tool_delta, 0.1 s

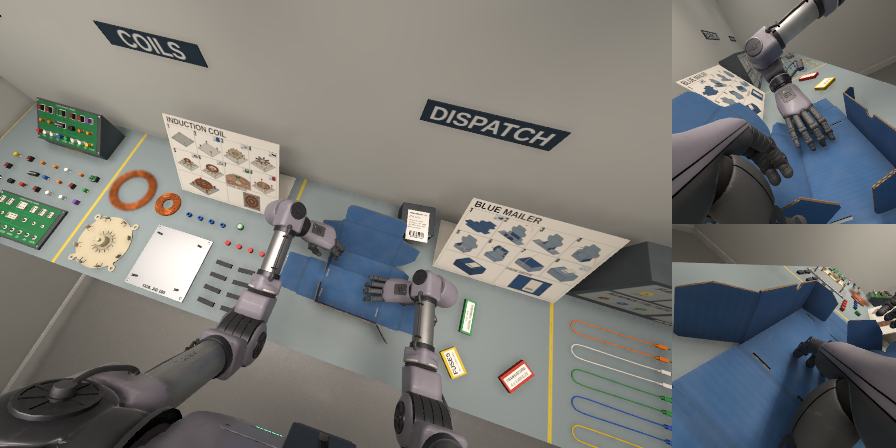R 188 931 81, 1 100 -2, -99 1 15, 96, tips 15 -38 106, 29 133 104, 5 134 105, -19 133 102, -45 124 83. L -28 821 213, 13 97 -21, -97 16 16, 39, tips 15 -20 124, 23 -73 125, 5 -75 125, -11 -40 66, -27 -38 59. Base. Camera 1788, 0 93 36, 100 0 0

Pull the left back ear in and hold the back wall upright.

R507501513509503500500t500499499i500500500m500490509r500500500l500501499 L502502524500500500501t500500501i500499501m500500500r500500500l500500501
